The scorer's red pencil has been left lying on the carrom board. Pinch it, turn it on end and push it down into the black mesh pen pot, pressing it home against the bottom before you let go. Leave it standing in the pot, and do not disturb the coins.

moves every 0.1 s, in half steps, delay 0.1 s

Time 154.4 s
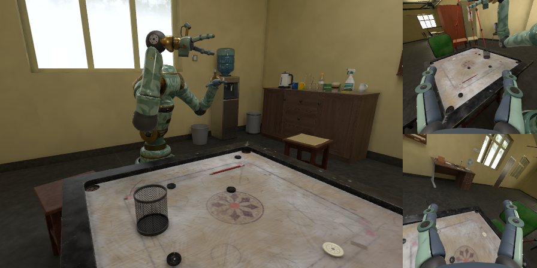C515 R512481434600507494497459409083t500451596i500549597e455539435 L520516539497507400402519504083t500550596i500451597e496559616

R499498502 L499498502
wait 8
R497500503497500500500t500501500i500499500
R497512503489498504500t500505500i500495500
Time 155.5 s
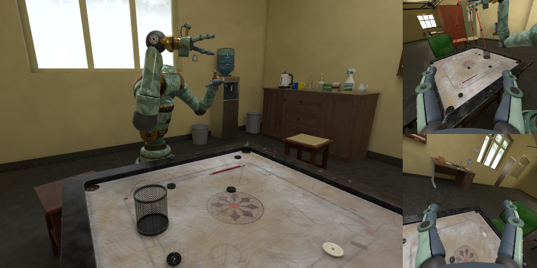C515 R512481434600507494497458409083t500451596i500549597e455539435 L520516539497507400402519504083t500550596i500451597e496559616

R498528506477496509500
R500554510455490520500t500505500i500496500
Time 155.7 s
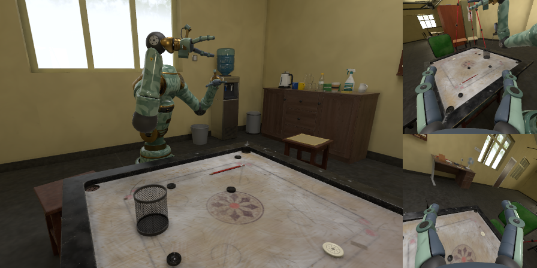C515 R512484434599510495500451413079t500455597i500545597e454541435 L520516539497507400402519504083t500550596i500451597e496559616

R500580513439484527500t500506497i500496499
R498596514429478529500t500504499i500496498
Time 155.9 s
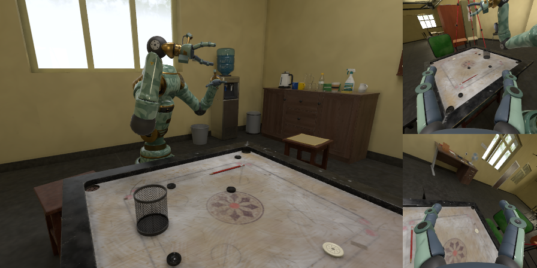C515 R512493435598519497511433426074t500457596i500543597e451545436 L520516539497507400402519504083t500550596i500451597e496559616

R498602514425474531500t500505497i500492494
R500604516426470530500t500505495i500495495
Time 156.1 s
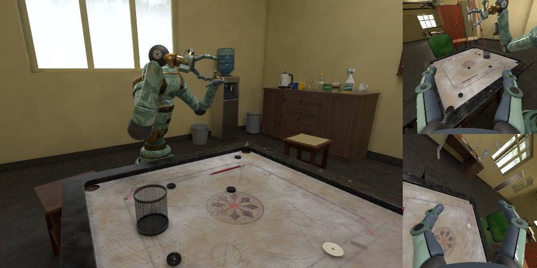C515 R512504437595530499525418449067t500460595i500539595e447550439 L520516539497507400402519504083t500550596i500451597e496559616

R500604516429466529500t500506494i500490491
R497604516430460528500t500504495i500496495
